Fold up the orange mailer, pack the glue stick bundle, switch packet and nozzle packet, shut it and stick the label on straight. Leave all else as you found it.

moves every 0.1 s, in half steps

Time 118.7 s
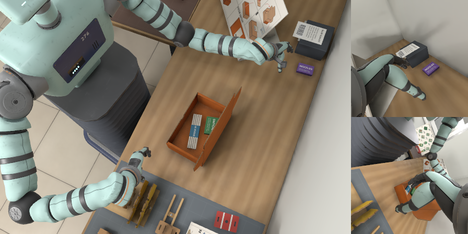C570 R452755299519598498514500599063t513502605i517577606m503577606e374726266 L580778403537591482450503413080t513507604i518414605m504414606e484752421

L492496553500490500500 B498502478
L494498555500490500500 B498503477
L495496555500490500500 B498503477
L494498556501490502500e499506527 B498503476
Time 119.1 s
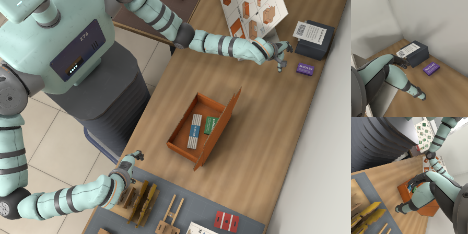C570 R445755297519598496521500598063t513502605i517577606m503577606e366726269 L580777403537591482451503413080t513507604i518414605m504414606e484754421

L494498555502490499500 B498503476
L493498556502490499500 B498502476
L493496558500490500500 B498502476
L492496556500490500500 B498503475
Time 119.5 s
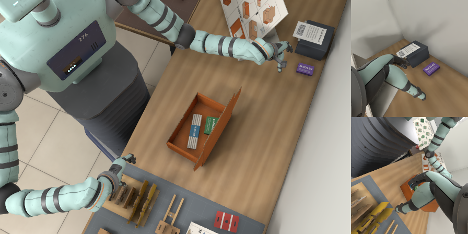C570 R438755294518598495528500596063t513502605i517577606m503577606e357726273 L580777403537591483451503413080t513507604i518414605m504414606e485756421

R499498501 L494496556500490500500 B498503475
L493498558500490500500 B498503476
L493498557500490500500 B498503476
L492498556501490501500 B498502476
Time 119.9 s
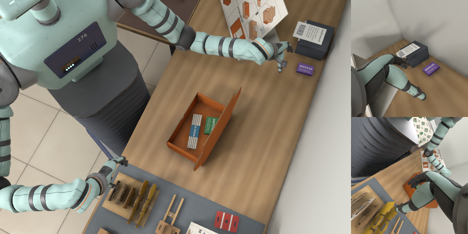C570 R431755293518598494535500594063t513502605i517577606m503577606e348726278 L580778403537591482451503413080t513507604i518414605m504414606e485758420

L492498554501490501500e496502526 B498502476
L493496554500490500500 B497503476
L495496553501492498500 B498503477
L495498555500492500500 B498502478
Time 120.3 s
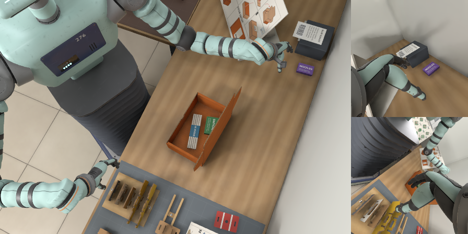C570 R423755292517598492542500591063t513502605i517577606m503577606e340726283 L580777403537591483450504413080t513507604i518414605m504414606e486759421

L496498552500490500500 B498502478
L494496548500490500500 B498503479
L494496547500492500500 B498503480
L494498547500492500500 B498502480
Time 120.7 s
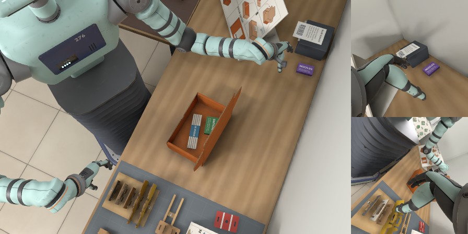C570 R417755291517598491548500588063t513502605i517577606m503577606e333726288 L580778403537591482450503413080t513507604i518414605m504414606e486760420

L495498544501492498500 B499502480
L494496543501492498500e496502521 B499502481
L495496539500494500500e499502521 B498502483
L496498537500494500500e497502517 B498502484
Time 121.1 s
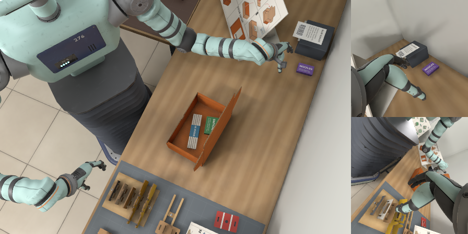C570 R412755291516598490552500585063t513502605i517577606m503577606e327726292 L580778403537591482450503413080t513507604i518414605m504414606e486761420

L495496536500494500500e497502512 B499502485
L495496534500494500500e496500511 B499501486
L497498530500494500500e497502510 B499501487
L496496528500494500500e497502510 B499501488
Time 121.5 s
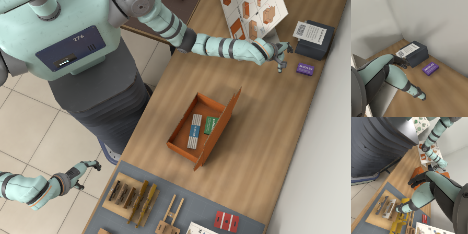C570 R407755291516598490556500583063t513502605i517577606m503577606e323726296 L580777403537591482450503413080t513507604i518414605m504414606e486761420

L496498525 B499501489
L497498523500496500500 B499501491
L496498521 B499501492
L496496516500498500500 B499501493
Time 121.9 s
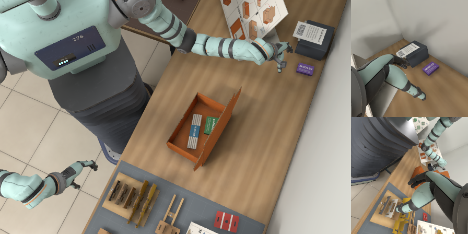C570 R404755292516598489558500581063t513502605i517577606m503577606e320726299 L579778403537591482450503414080t513507604i518414605m504414606e486762420

L498496513500498500500 B500501494
L499498511502498501500 B500501496
L499498506 B500500497
L499498502500498500500
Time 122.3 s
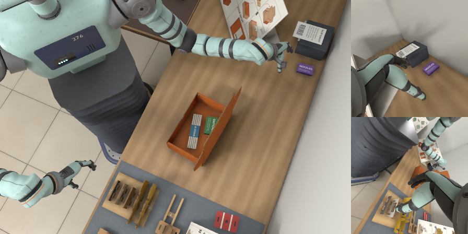C570 R403755292515598489559500581063t513502605i517577606m503577606e319726300 L579777403536592483450503413080t513507604i518414605m504414606e487762419

hold
hold
hold
hold
B496497500
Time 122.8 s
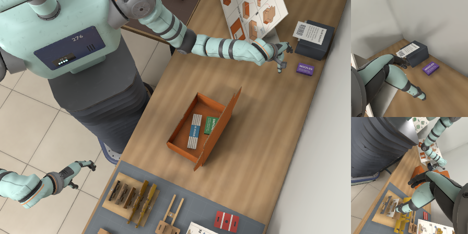C570 R403755292515598489559500581063t513502605i517577606m503577606e319726300 L579778402536592483451503413080t513507604i518414605m504414606e487762419

B490493500
B488492500
hold
hold
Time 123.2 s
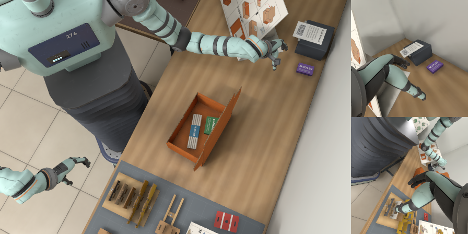C570 R398754295516598488559500580063t513502605i517577606m503577606e314726303 L574776405537591482450503413080t513507604i518414605m504414606e483762421

L506504496
hold
hold
hold
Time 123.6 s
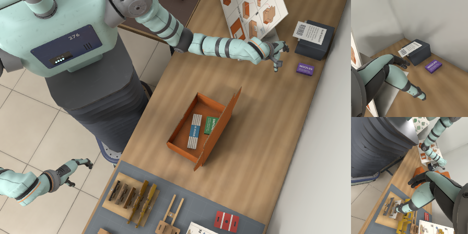C570 R400755294515598489559500581063t513502605i517577606m503577606e315726302 L576778404536592483450503413080t513507604i518414605m504414606e483762421

hold
hold
hold
L504500500t500499500
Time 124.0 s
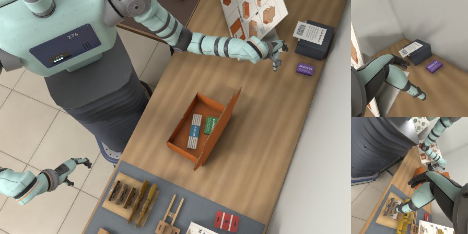C570 R399755294515598489559500581063t513502605i517577606m503577606e315726302 L576778405536591483450503413080t513507604i518414605m504414606e483762421

L521506503499498497500t500495500i500506500m500504500
L542514504497496496500t500495500
L565526504497492496500t500495500i500506500m500504500
L582534505498490495500t500496500i500503500m500504500
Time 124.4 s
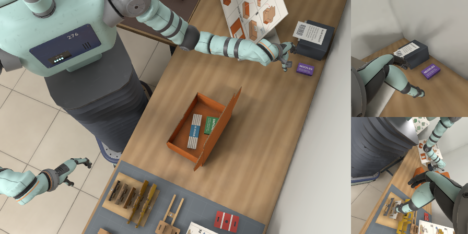C570 R399755294515598489559500580063t513502605i517577606m503577606e315726302 L587783405539591483454503411069t513501605i518421605m504418605e489758420

L589538504497490492500m500505500
L582538505497492492500t500499500i500502500m500500499
L556542504496494494500t500494501i500505501m500501500
L530546501t500499500i500501500m500502500
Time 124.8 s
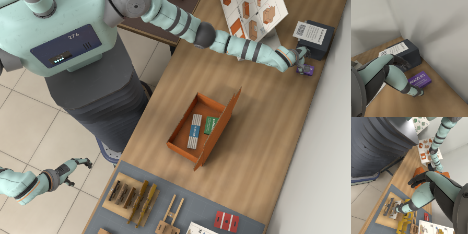C570 R400755294515598489559500580063t513502605i517577606m503577606e315726302 L603793406543589484460503409063t513498605i518424606m504420605e503748416

L516546499i500499500
L507538499m500502500
L501520498
L498504499
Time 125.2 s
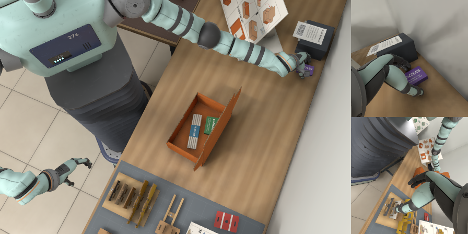C570 R399755294515598489559500580063t513502605i517577606m503577606e315726302 L605800405544588484460503409063t513498605i518423605m504422605e507743412

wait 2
Lt500498500i500503500m500503500
Lt500496500i500505500m500505500
Lt500496500
L497496501t500496500i500505500m499505500
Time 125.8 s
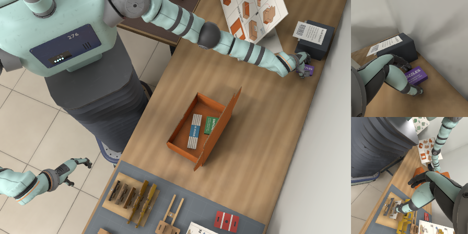C570 R399755294515598489559500581063t513502605i517577606m503577606e315726302 L605800405544588484460503409057t513496605i518426605m504425605e507743412

Lt500496500i500505500m499505500
Lt500496500i500505500m500505500
Lt500496500i500505500m500505500
Lt500496500i500505500m500505500
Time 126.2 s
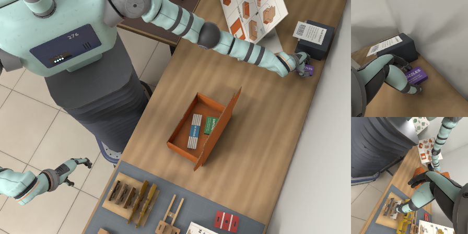C570 R399755294515598489559500581063t513502605i517577606m503577606e315726302 L605800405544588484460503409048t513492605i518432605m504430605e507743412

Lt500496500i500505500m500505500
Lt500496500i500505500m500505500
Lt500496500i500505500m500505500
Lt500496500i500505500m500505500
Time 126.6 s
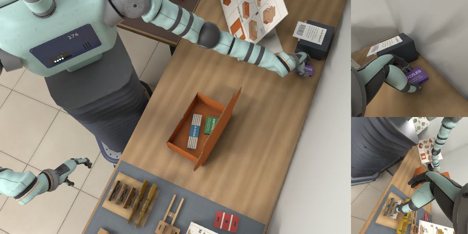C570 R399755294515598489559500581063t513502605i517577606m503577606e315726302 L604800405544588484460503409040t513488605i518437605m504434605e507743412

Lt500501500i500500499m500505500
Lm500505500
Li500499500m500505500
hold
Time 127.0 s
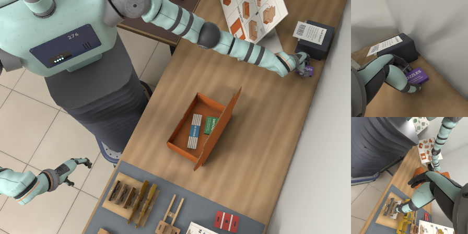C570 R399755294515598489559500581063t513502605i517577606m503577606e315726302 L604800405544588484460503409039t513489605i518437605m504439605e507743412

Lt500495499i500502500m499500500
Lt500486498i500507499m500502499
Lt501480497i500511498m500504499
Lt501480496i500511497m500506498
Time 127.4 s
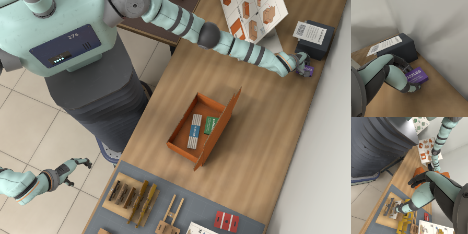C570 R399755294515598489559500580063t513502605i517577606m503577606e315726302 L604800405544588484460503409035t513486604i518438605m504438605e507743412

Lt501486498i500508499m500506499
hold
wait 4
Lt501484497i499510498
Lt501486498i499508498
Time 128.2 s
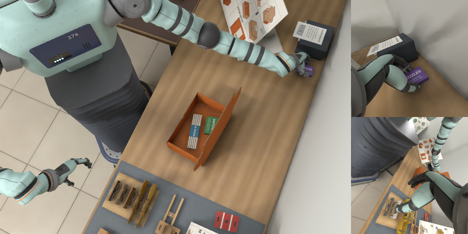C570 R399755294515598489559500580063t513502605i517577606m503577606e315726302 L604800405544588484460503409035t513486604i518438605m504439605e507743412

L499494502
L497482501t501484497i500509498m500506498
L495464502t501486498i500508499
L483448499e481522522
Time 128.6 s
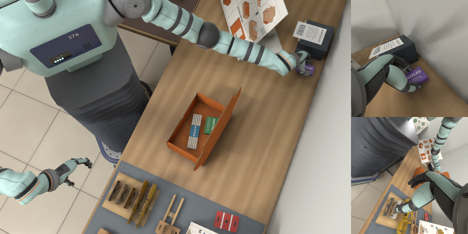C570 R400755294515598489559500581063t513502605i517577606m503577606e315726302 L604797405544588484460503409035t513486605i518438605m504439605e505745414

L470438497t501485497
L470444499t501483497i499510498
L476458500t501481496i499511497m500507498
L487478500t501480496i500512497
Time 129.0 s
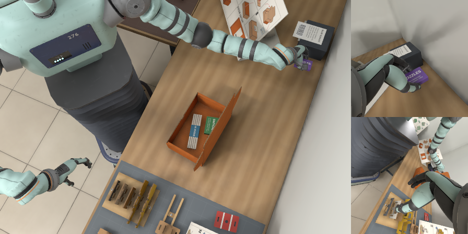C570 R399755294515598489559500580063t513502605i517577606m503577606e315726302 L599786405544588483460503409035t513486604i517439605m504439605e500751417

hold
Lt501483497i500509498m500506499
Lt501486498i500507499m500505499
hold
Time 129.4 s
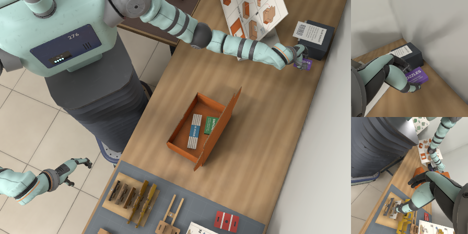C570 R400755294515598489559500581063t513502605i517577606m503577606e315726302 L598786405544588484460503409035t513486605i518439605m504439605e500751417

L497494501
L486490496500502500500i499508498
L467480491500504500500
L445468485501508498500
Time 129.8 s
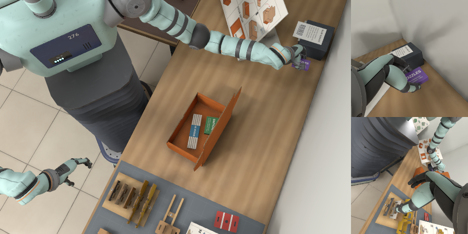C570 R400755294515598489559500581063t513502605i517577606m503577606e315726302 L595784404544588483458503409035t513486605i517438605m504439605e497753418

L425458480501510498500t501484497i500509498m500506498e446538508
L412454476500512500500t501482497i500511498m500507498e440538505
L406456478499512502500t501480496i500512498m500508498e436534499
L406462484499512502500e434532500
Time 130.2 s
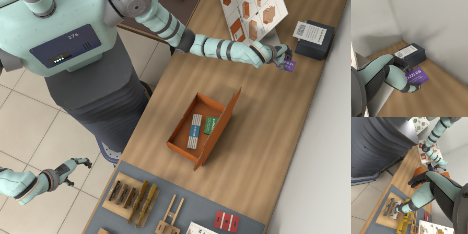C570 R399755294515598489559500581063t513502605i517577606m503577606e315726302 L577775399543588479451503413035t513486605i517439605m503439605e483762419

L403470490502512501500i500512497e429530504
L399480499502512501500e424528511
L397486507499512502500e420522524
L396492509499512502500e427512547
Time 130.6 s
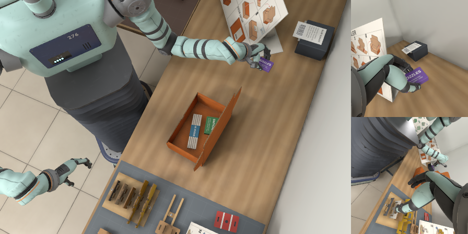C570 R399755294515598489559500581063t513502605i517577606m503577606e315726302 L555770398541588475443504418035t513486605i518439605m503439605e467767423

L396494504500512500500e439504569
L400496493500510500500e451498566
L404500473501508503500e465494546
L416500449e481496513
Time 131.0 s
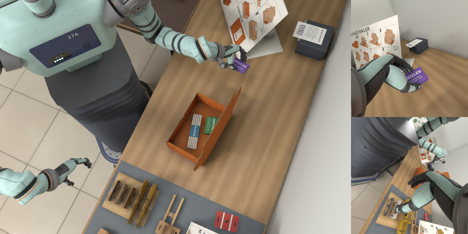C570 R399755294515598489559500581063t513502605i517577606m503577606e315726302 L533769395539588473437504423035t513486605i518439605m503439605e455767436

L429502429e483506470
L442502417e480514435
L449502410499498502500e481514418
L453502407t501483497i499509498m500506498e480508415
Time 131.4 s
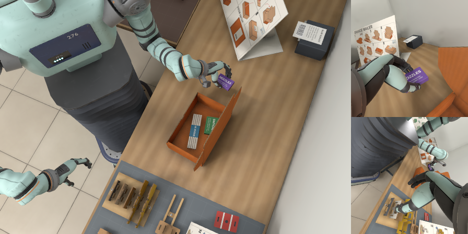C570 R399755294515598489559500581063t513502605i517577606m503577606e315726302 L520770378539588473437504422035t513486605i518439605m503439605e451769425

L455502408499498502500t501486497i499507498e488502422
L457500409499496502500e502496430
L457500409t501485497i500508498e509494434
L463510423498498499500e511494448
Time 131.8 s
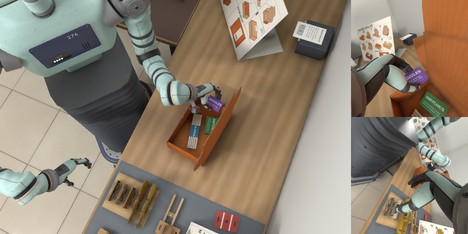C570 R399755294515598489559500580063t513502605i517577606m503577606e315726302 L510771357539588474439504421035t513487604i517439605m503439605e450769409

L475524444t501483497i500510498e508496468
L488544464499500502500t501481496i500511498m501507498e507498490
L501566483t501480496e503500508
L509574495e501502516
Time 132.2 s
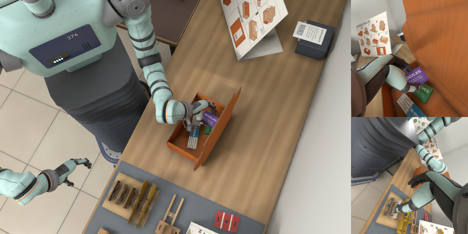C570 R399755294515598489559500580063t513502605i517577606m503577606e315726303 L507781348540588475440504420035t513486604i517439605m504439605e451768406

L509570500e502502514
L506558501
L504538502
L501520503
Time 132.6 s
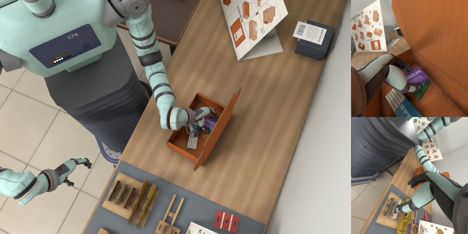C570 R399755294515598489559500580063t513502605i517577606m503577606e315726302 L509794347539588475440504420035t513486604i517439605m504439605e452769409

L498506504t501483497i500509498
Lt501486498i500507499m500505499
L501500503t501484497i500509498m500506498
Lt501482497i499510498
Lt500491499i500505499m500503499
L501498503t499500500i500499500m500500501
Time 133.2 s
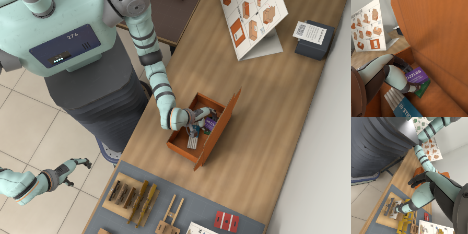C570 R399755294516598489559500581063t513502605i517577606m503577606e315726302 L508795347539588474439504420035t513487604i518439605m504439605e452769409

L501496503t500501500m500499500
Lt500502500i500498500m500498500
L501486503t500502500i500498500m500498500
L499468502t500502500i500497500m500497500
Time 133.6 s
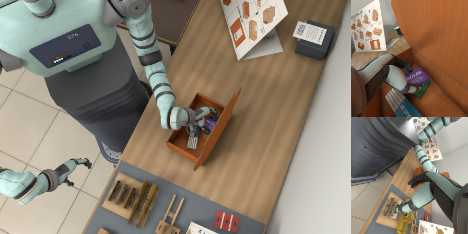C570 R399755294515598489559500581063t513502605i517577606m503577606e315726302 L509793347539588474439504420040t513489605i518436605m504437605e452769409

L495450502502510501500t500507500i500491500m500490500
L489434504505528504500t500510500i500487500m500486500e509502513
L486432507510542507500t500508500e524502524
L486440507514552509500t500504500m499494500e532500531
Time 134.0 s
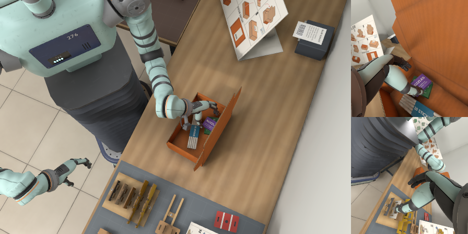C570 R399755294516598489559500581063t513502605i517577606m503577606e315726302 L506780348529591471422505437061t513498605i518424605m504424605e453769411

L489448506514556507500m499498500e539498534
L490458506514558504500
L490464506514558504500
L490464506516558503500
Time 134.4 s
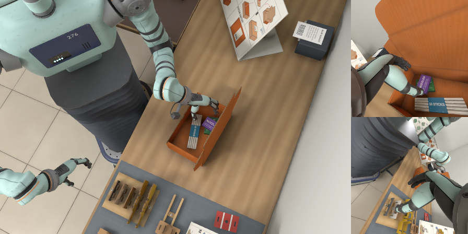C570 R399755294515598489559500581063t513502605i517577606m503577606e315726303 L503771349513595472403507478063t513498605i518423605m503423605e462768419

L490464506516558503500e552488526
L489466504515558505500e553486523
L491468505514552504500e544488514
L494474504510540502500
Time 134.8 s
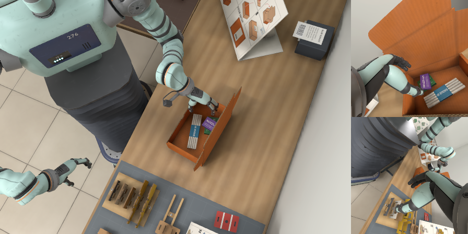C570 R399755294515598489559500580063t513502605i517577606m503577606e315726302 L500765350501598481402505519063t513498605i518423605m503423605e473766424

L495482502505526503500
L497492501502512501500
hold
hold
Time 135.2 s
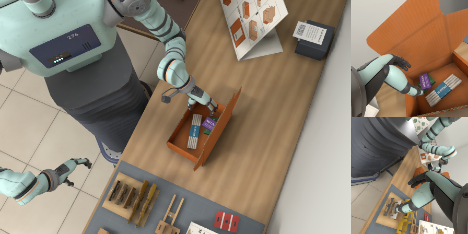C570 R399755294515598489559500581063t513502605i517577606m503577606e315726302 L500764350499598482404504528063t513498605i518423605m503423605e475765425

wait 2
B500500501
L499496502 B500500507
B500501519
B501501532
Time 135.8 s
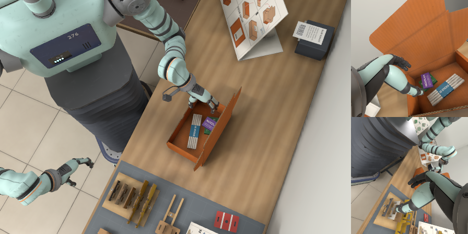C570 R402755294516598489557500582063t513502605i517577606m503577606e318726300 L501763353499598482403504525063t513498605i518423605m503423605e475765427

B501501545
B501502556
B502502564
B502502570
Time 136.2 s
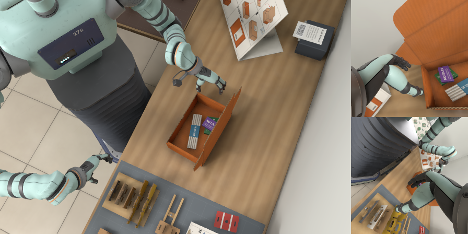C570 R421755297517598492543500590063t513502605i517577606m503577606e336726290 L509763371502598482400504509063t513498605i518423605m503423605e470765440

B502502573
B502502573
B501502572
B501502567
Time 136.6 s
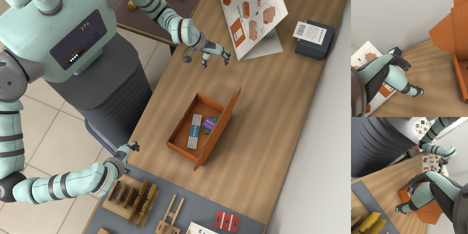C570 R445755306518598496522500598063t513502605i517577606m503577606e364726280 L514764398506598483401504487063t513498605i518423605m503423605e461765457

B502502559
B501502549
B501501538
B501501525
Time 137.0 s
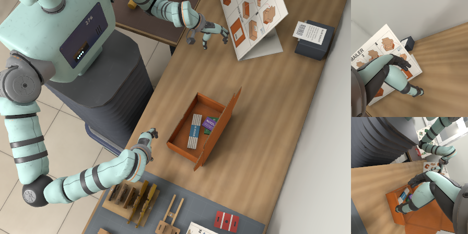C570 R460755316519598499507500600063t513502605i517577606m503577606e384726277 L514764417508598484404504472063t513498605i518423605m503423605e453765467

B500501512
hold
hold
hold
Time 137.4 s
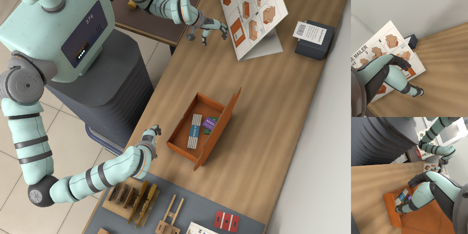C570 R461755318519598499504500600063t513502605i517577606m503577606e386726277 L514763420509598485405504469063t513498605i518423605m503423605e451765469

hold
hold
hold
hold
